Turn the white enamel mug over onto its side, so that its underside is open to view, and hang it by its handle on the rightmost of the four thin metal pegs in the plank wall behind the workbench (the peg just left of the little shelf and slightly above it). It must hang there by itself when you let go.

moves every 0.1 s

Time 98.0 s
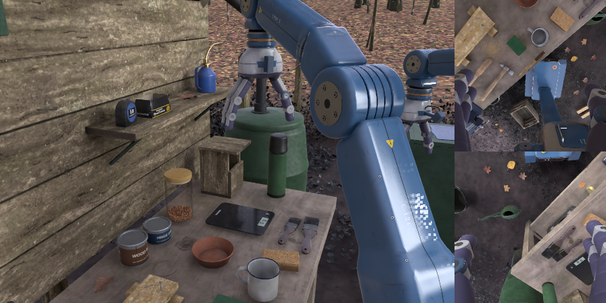C520 R621588485500600500407500462126t500425646i512574647m488574647e654523405 L517553443500600500593500538126t500575645i512426647m488426647e547528370

R501500497 L502502495
R501496498 L502497495e489518528
R501490498e490504524 L502492496e489511527
R501482498e491496524 L502485496e490502526
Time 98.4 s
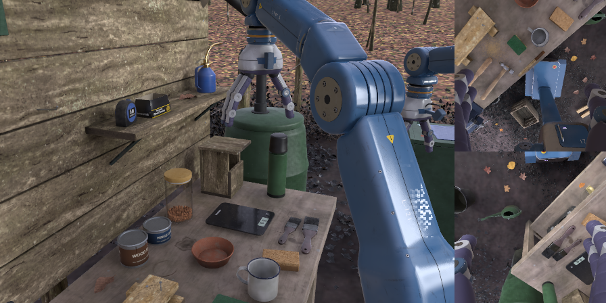C520 R622585485500600500407500462126t500425646i512574647m488574647e654522405 L517550443500600500593500538126t500575645i512426647m488426647e547526370

R501475498e491491523 L502478495e489499528
R501471497e490490523 L502474494e487501532
R501472497e490491523 L502475495e487502532
R501475498e490491524 L502478495e488500530
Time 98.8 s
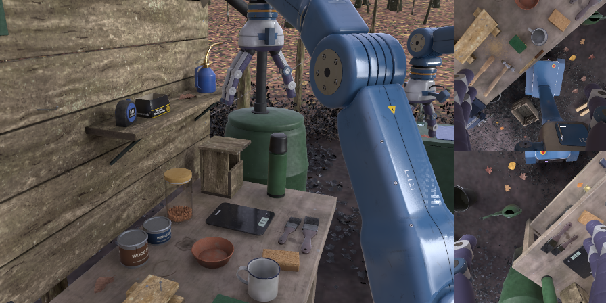C520 R622574485500600500407500462126t500425646i512574647m488574647e654512404 L517538443500600500593500538126t500575645i512426647m488426647e546517371

R500478498e490491524 L502481495e490498526
R501479498e490491524 L502483495e490497525
R501483497e490491525 L503487494e492494521
R501491497 L503495494e491504522
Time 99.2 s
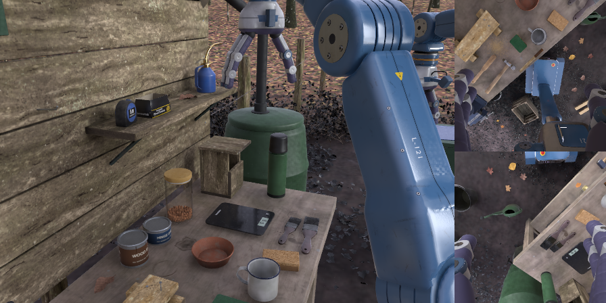C520 R621566485500600500407500462126t500425646i512574647m488574647e654502404 L517531443500600500593500538126t500575645i512426647m488426647e547507370

Le490515526
hold
hold
hold
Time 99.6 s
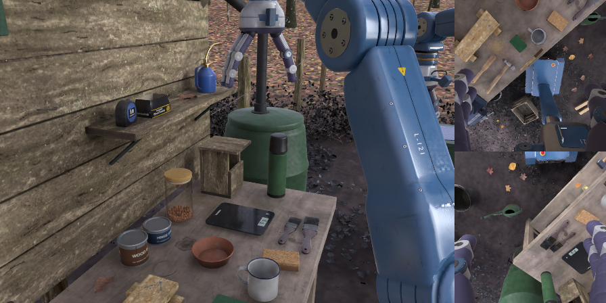C520 R621566485500600500407500462126t500425646i512574647m488574647e654501404 L517531443500600500593500538126t500575645i512426647m488426647e547505369

L498512503502500501500t500497500i500504500m500504500
L495524511504499502500t500489500i500510500m500510500
L493534516505499502500t500492503i500505502m500505502
L492540520506499502500t500498500i500503500m500503500
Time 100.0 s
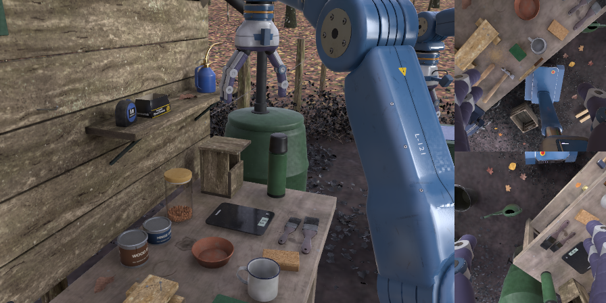C520 R622566484500600500407500462126t500425646i512574647m488574647e654501404 L514542450498600505592500539117t500567647i512433648m488433648e547505369

L492544521507499503500t500499499i500503499m500503499
L492546520508498503500t500500498i500502499m500502499
L493546518509498503500t500498499i500503499m500503499
L493547517509499503500t500497500i500501500m500501500
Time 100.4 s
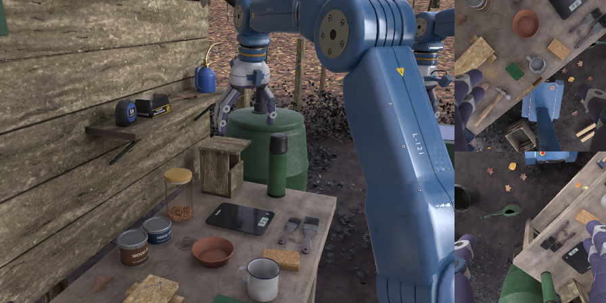C520 R621566485500600500407500462126t500425646i512574647m488574647e654501404 L510562460494599515591499541112t500566646i512437647m488437647e547506370

L493547516510499504500t500488503i500509502m500509502
L494547515511498504500t500498500i500501500m500501500
L495549513512498504500t500493501i500507501m500507501
L495550512513498505500t500504498i500497499m500497499
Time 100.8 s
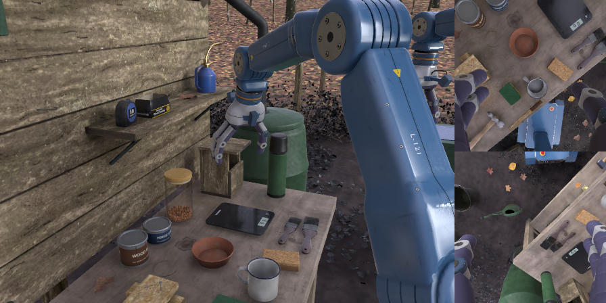C520 R621566485500600500407500462126t500425646i512574647m488574647e654501404 L507583467488595530590498543099t500559647i512442648m488442648e546506371

L495548511515498505500
L496544510517498506500
L497538509518498506500
L497529508518499506500
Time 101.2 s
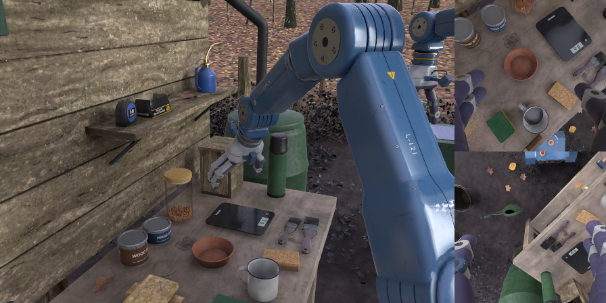C520 R621566485500600500407500462126t500425646i512574647m488574647e654501404 L505601473479584551589495545108t500563645i512438647m488438647e545508373

L497521507518499506500
L497514506518498506500
L499514504518498506500
L501517502518499506500
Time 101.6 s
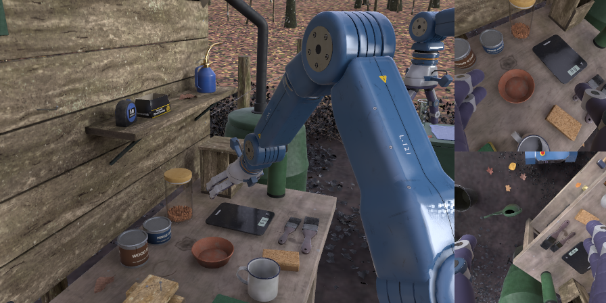C520 R621566485500600500407500462126t500425646i512574647m488574647e654501404 L503608476471566569589492545108t500563645i512438647m488438647e544510377

L505525498517499506500
L510533493516498507500
L515539486515498508500
L519541481513499509500
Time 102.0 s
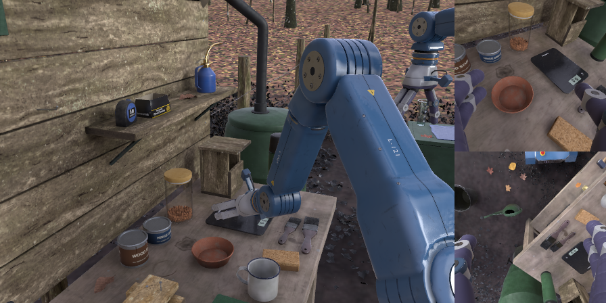C520 R621566485500600500407500462126t500425646i512574647m488574647e654501404 L508623473464546581589491545108t500563645i512438647m488438647e546520388

L522540476511500510500
L525538473510500510500
L525530473510501509500
L525525474509503508500
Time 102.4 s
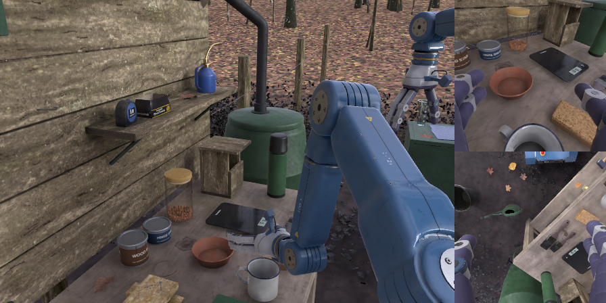C520 R621566485500600500407500462126t500425646i512574647m488574647e654501404 L518638462460529587590498543108t500563645i512438647m488438647e554538403

L523518478508503506500
L520513481507503505500
L513507488
L505501495502501501500
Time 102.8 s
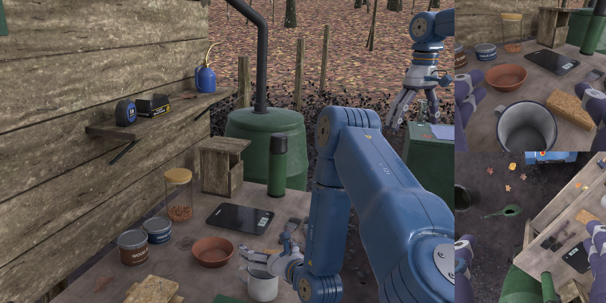C520 R621566485500600500407500462126t500425646i512574647m488574647e654501404 L524643456461520590592500540108t500563645i512438647m488438647e558550409

hold
hold
hold
hold
L502499498
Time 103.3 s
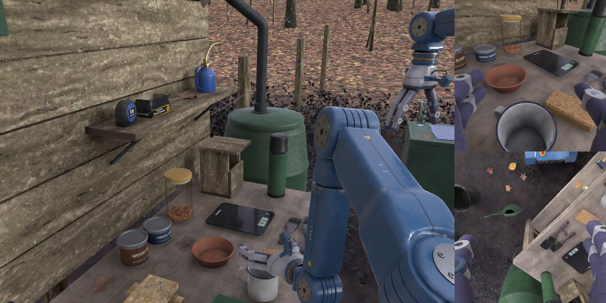C520 R621566485500600500407500462126t500425646i512574647m488574647e654501404 L524643456462520590592500539108t500563645i512438647m488438647e557551409

L502499497
hold
hold
hold
L502512498
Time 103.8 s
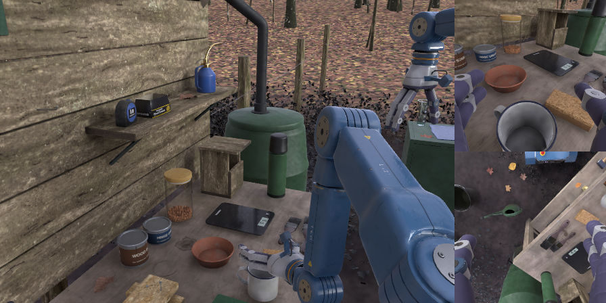C520 R621566485500600500407500462126t500425646i512574647m488574647e654501404 L524642456462520590592500539108t500563645i512438647m488438647e557551409

L502525497499500500500t500498500
L502533497499501500500i500501500m500501500
L501535497t500496500i500504500m500504500
L501533497t500495501i500503501m500503501
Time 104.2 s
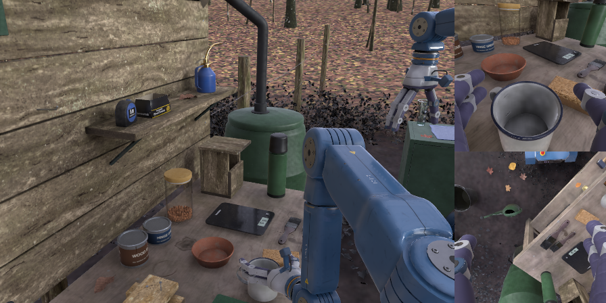C520 R621566485500600500407500462126t500425646i512574647m488574647e654501404 L525655455462520590592500538104t500561645i512439647m488439647e552563411

L501527497t500497500i500504500m500504500
L501520498t500498500i500504500m500504500
L501515498t500498500
L502508498t500499500i500499500m500499500
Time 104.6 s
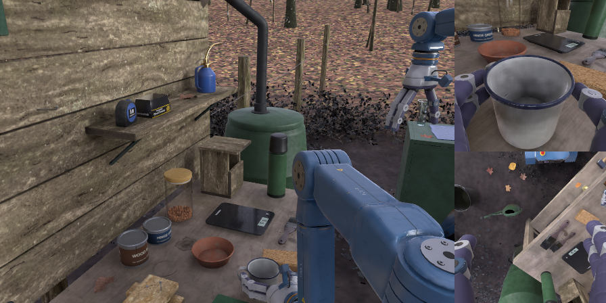C520 R621566485500600500407500462126t500425646i512574647m488574647e654501404 L525665455462520590592500538096t500557645i512444647m488444647e548573411

Lt500496501i500504500m500504500
L501499499t500499500i500502500m500502500
Lt500496500i500504500m500504500
Li500503500m500503500
Li500504500m500504500
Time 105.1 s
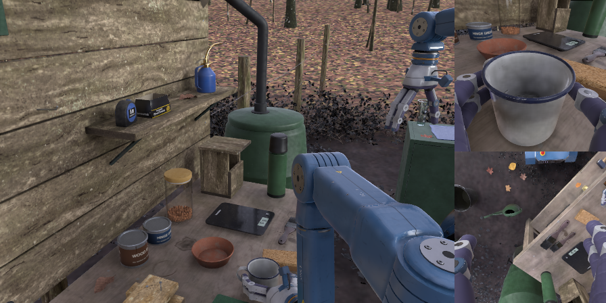C520 R621566485500600500407500462126t500425646i512574647m488574647e654501404 L525666455462520590592500538088t500553646i512448647m488448647e548574411

Lt500498500i500504500m500504500
Lt500498500i500504500m500504500
Lt500497500i500504500m500504500
Lt500497500i500504500m500504500
Lt500502500i500504500m500504500
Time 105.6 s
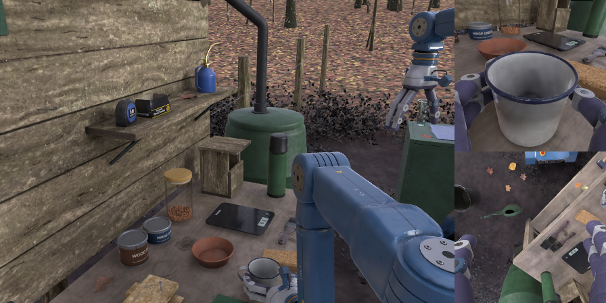C520 R621566485500600500407500462126t500425646i512574647m488574647e654501404 L525666455462520590592500538080t500550646i512453647m488453647e548574411

Li500505500m500505500
hold
Li500505500m500505500
Li500505500m500505500
Lt500497500i500500499m500500499
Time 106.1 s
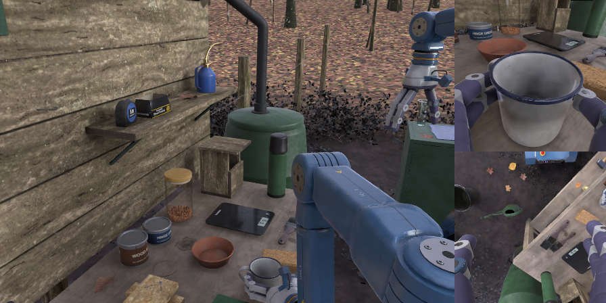C520 R621566485500600500407500462126t500425646i512574647m488574647e654501404 L525666455462520590592500538078t500553646i512458647m488458647e548573411

Lt500489500i500504500m500504500
Lt500482499i500508499m500509499
Lt500479499i500514499m500514499
L500498498499500500500t500482499
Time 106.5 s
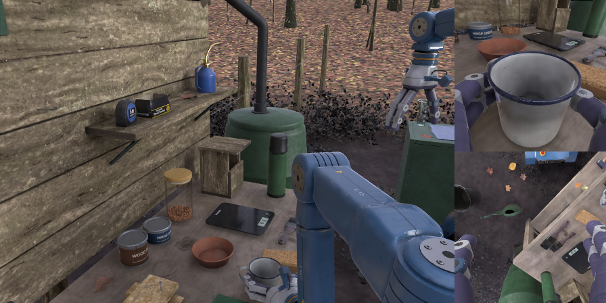C520 R621566485500600500407500462126t500425646i512574647m488574647e654501404 L525666455462520590592500538075t500549645i512457647m488457647e548574411

L499490498498499502500t500481499i500516498m500516498
L497481498498497505500
L494476497497496507500
L492474497496495508500
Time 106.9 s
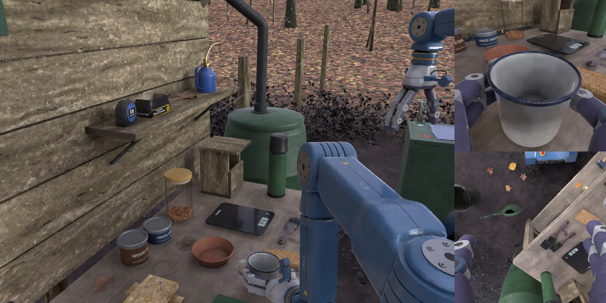C520 R621566485500600500407500462126t500425646i512574647m488574647e654501404 L523660455458521588591507541074t500549645i512458647m488457646e551567411

L491476497496495508500
L491481497497496506500
L495489497498498504500
hold
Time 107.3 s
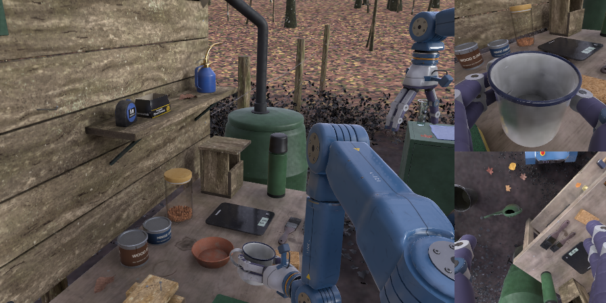C520 R621566485500600500407500462126t500425646i512574647m488574647e654501404 L519652454452522585587518545074t500549645i512458647m488457646e554559410

hold
hold
L495487498498497504500
L488474497496495508500
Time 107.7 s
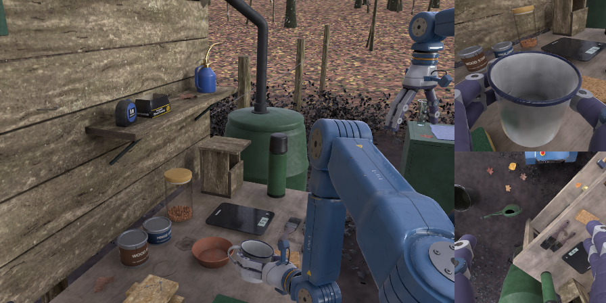C520 R621566485500600500407500462126t500425646i512574647m488574647e654501404 L517648454449522583585523547074t500549645i512458647m488457646e555557410

L480467496494493511500
L473466494492492514500
L466465494492491515500
L464467493492491515500
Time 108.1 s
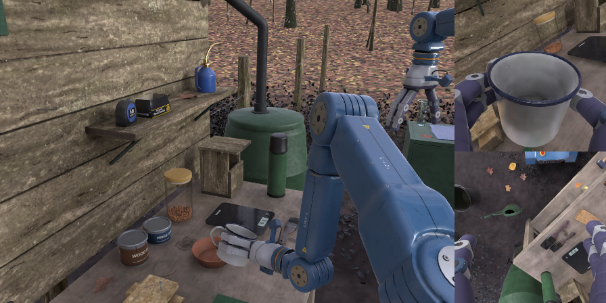C520 R622566485500600500407500462126t500425646i512574647m488574647e654501404 L504634452436519574573544552074t500549645i512458646m488457646e554544406

L461469493492491515500
L461470493492491515500
L460471492492491515500
L460472492492492515500
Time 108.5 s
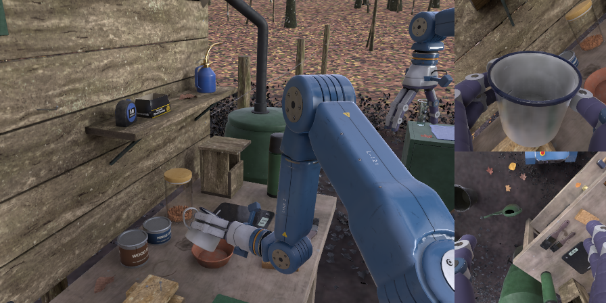C520 R621566485500600500407500462126t500425646i512574647m488574647e654501404 L486622449423512563554565553074t500549645i512458646m488457646e541534398

L459472492492492515500
L457472492491491515500
L458473492491491515500
L458473492492491515500
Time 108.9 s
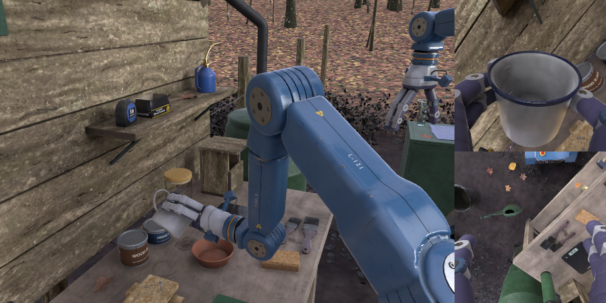C520 R621566485500600500407500462126t500425646i512574647m488574647e654501404 L468610447415503552532581548074t500549645i512458646m488457646e525531388

L456472492492491516500
L456473492491491516500
L456474492491491516500
L457474492491492515500
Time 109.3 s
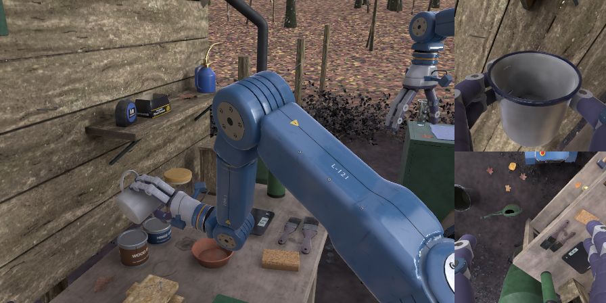C520 R621566485500600500407500462126t500425646i512574647m488574647e654501404 L449599444410488541506591540074t500549645i512458646m488457646e513533379

L458474493491492515500
L457473493492492516500
L459474494492492515500
L460474494491491515500
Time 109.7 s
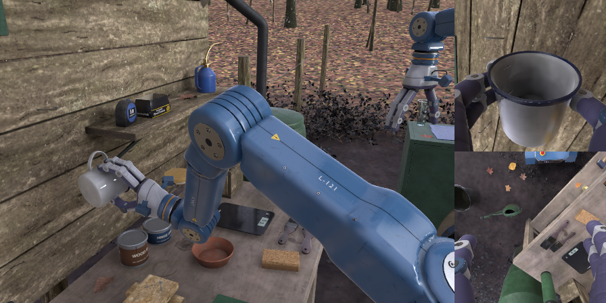C520 R621566485500600500407500462126t500425646i512574647m488574647e654501404 L430588442409473533482594527074t500549645i512458646m488457646e504537373

L464476496492492514500
L470477497493493513500
L477480499494494511500
L484483500495495508500
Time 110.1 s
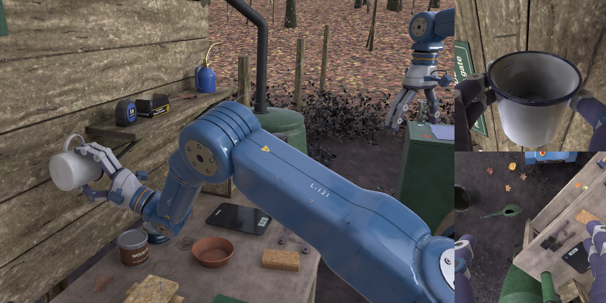C520 R621566485500600500407500462126t500425646i512574647m488574647e654501404 L417579442412460527463592515074t500549645i512458646m488457646e501543373

L492489499497498504500
L498494497498499502500
hold
L501498496500500500500
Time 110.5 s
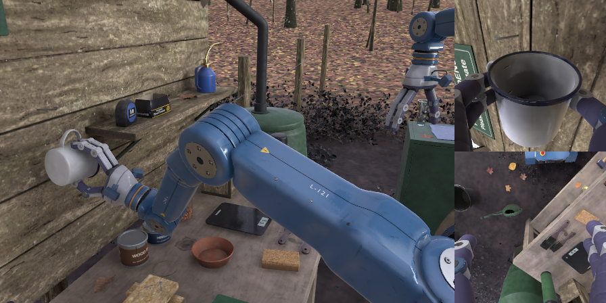C520 R621566485500600500407500462126t500425646i512574647m488574647e654501404 L416577442413458526460591512074t500549645i512458646m488457646e500544373

hold
hold
L500488504501501500500
L499478512503502499500
